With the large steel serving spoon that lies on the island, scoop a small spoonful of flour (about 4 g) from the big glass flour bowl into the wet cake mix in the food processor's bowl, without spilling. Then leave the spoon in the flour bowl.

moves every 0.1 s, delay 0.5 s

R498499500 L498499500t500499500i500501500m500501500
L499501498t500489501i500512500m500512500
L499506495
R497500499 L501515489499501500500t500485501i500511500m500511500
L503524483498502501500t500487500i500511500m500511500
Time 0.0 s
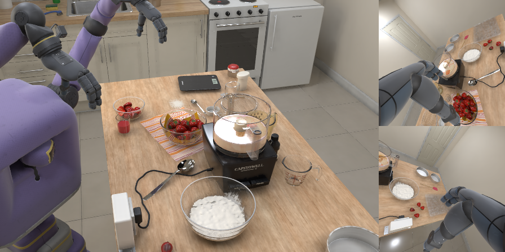C534 R428614446500600500587500450083t517489604i526592607m507592607e351618445 L458620568500600499413500549083t517511604i526408607m507408607e396627615

L505532478498502501500t500487500i500512500m500512500
L506539474498502501500t500488500i500512500m500512500
L507542473497502502500t500494500i500508500m500508500
L507543472497503502500t500491499i500506499m500503499
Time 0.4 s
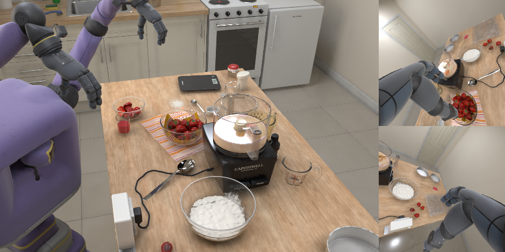C534 R428614446500600500587500450083t517489604i526592607m507592607e351618446 L458622566500600499413500549067t517501605i526419607m507419607e396628616

L507543472497503501500t500498500i500505500m500505500
L506542472497503501500t500498500
L506542472498502502500t501490498i500510498m500505499
L507543472498502502500t500499500i500502500m500501500
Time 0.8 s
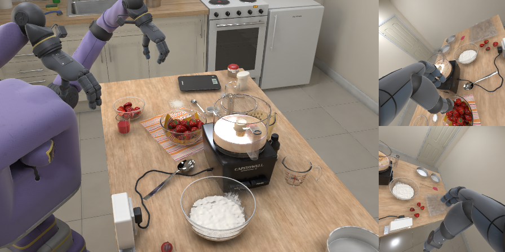C534 R428614446500600500587500450083t517489604i526592607m507592607e351618445 L462638557498600496414500552038t517486606i526432607m507432607e400633619

L507543472497502501500i500499500
L507542473497502501500
L507542473497503502500
L507542473497503502500
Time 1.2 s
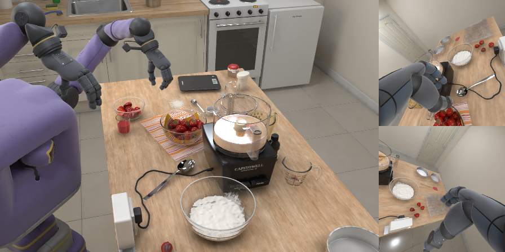C534 R428614446500600500587500450083t517489604i526592607m507592607e351618445 L466658544495600492417500555028t517482605i526438607m507438607e406639619

L507542473497502501500t500501500
L508542473498502501500
L507542475498502501500
L506541478498502501500
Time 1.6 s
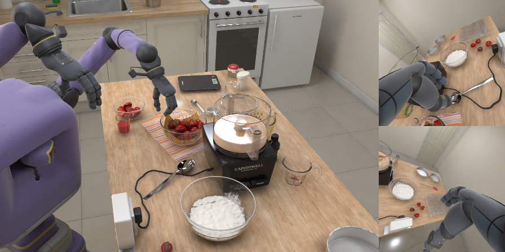C534 R428614446500600500587500450083t517489604i526592607m507592607e351618445 L470677532492599489419500558026t517480605i526438606m507438606e412640615

L504540484498501501500
L502538489
L500534495
L499530498
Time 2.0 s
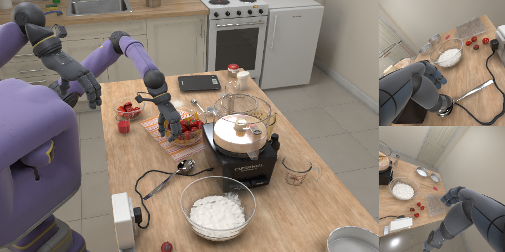C534 R428614446500600500587500450083t517489604i526592607m507592607e351618445 L474697520489598486421499561027t517481605i526438606m507438606e421641607

L499522500
L498514500
L498507500
hold
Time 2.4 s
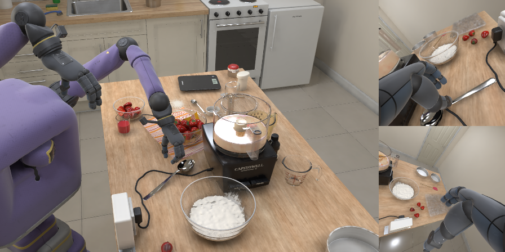C534 R428614446500600500587500450083t517489604i526592607m507592607e350618445 L476715514487598484422500563028t517481605i526438606m507438606e429644598

hold
hold
hold
hold
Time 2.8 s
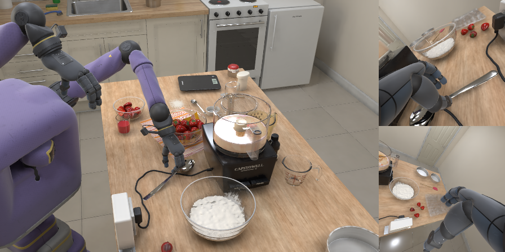C534 R428614446500600500587500450083t517489604i526592607m507592607e350618445 L476725514487598484422500563028t517481605i526438606m507438606e432646594

L498497500
hold
L497497499
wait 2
L498501500
L498504500
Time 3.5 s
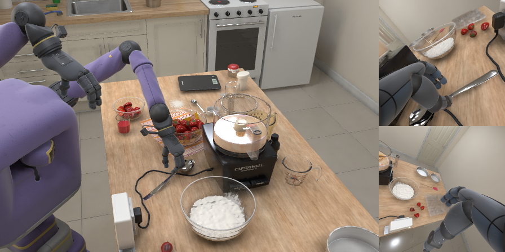C534 R428614446500600500587500450083t517489604i526592607m507592607e350618445 L476725514487598484422500563028t517481605i526438606m507438606e432646594

L497509500
L497512499
L497514499
L497515500
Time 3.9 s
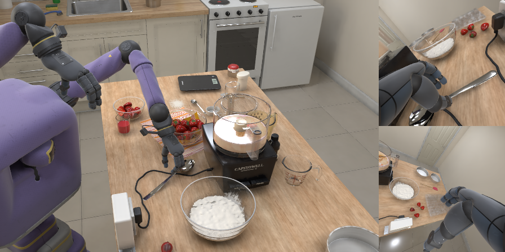C534 R428614446500600500587500450083t517489604i526592607m507592607e350618445 L476724513487598484422500563028t517481605i526438606m507438606e432645594

L497512500
L498508500
L498505499
L498503499
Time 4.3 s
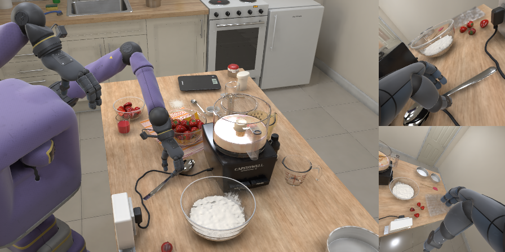C534 R428614446500600500587500450083t517489604i526592607m507592607e350618445 L475729513487598484422500563028t517481605i526438606m507438606e433646592

hold
hold
L498500500t500495500i500505500m500505500
L498501500
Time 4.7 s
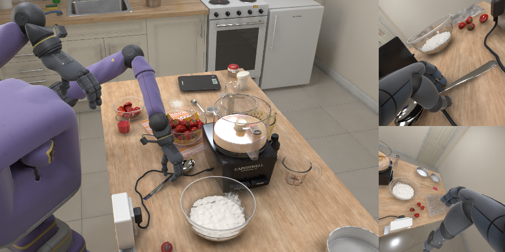C534 R428614446500600500587500450083t517489604i526592607m507592607e350618445 L475735513487598484422500563028t517481605i526438606m507438606e434649591

Li500505500m500505500
Lt500496500i500505500m500505500
L498501501i500505500m500505500
Lt500497500i500505500m500505500
Lt500496500i500505500m500505500
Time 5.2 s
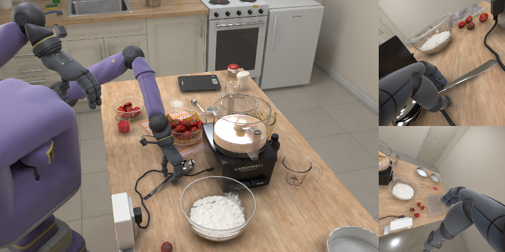C534 R428614446500600500587500450083t517489604i526592607m507592607e350618445 L475735513487598484422500563026t517481605i526439606m507439606e435650591

Lt500496500
L498500501t500496500
L497498501t500494498i500504498m500502499
L497495500t501487495i500510496m500505498
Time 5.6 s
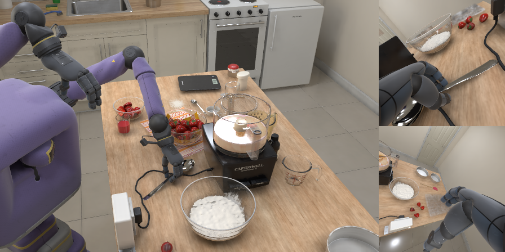C534 R428614446500600500587500450083t517489604i526592607m507592607e350618445 L475735513487598484422501563015t517475605i526445606m507445606e435650591

L496492500500501500500t501486495i500511495m500505498e499498501
L491492501500504500500t500497499i500504498m500501500e498501507
L486493502500506500500t500502501i500502500e497501509
L481494503500508500500i500500501
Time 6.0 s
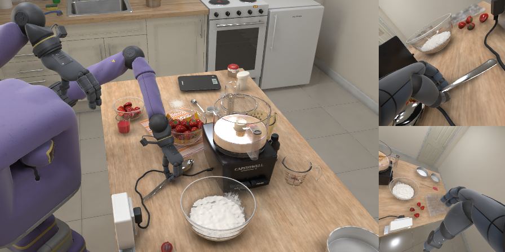C534 R428614446500600500587500450083t517489604i526592607m507592607e351618445 L475735513487598484422500563007t517472606i526449607m507449607e435650591

L476496505500511500500
L473498507500513500500t500501501
L472499509500513500500t500502501
L473499511500514500500
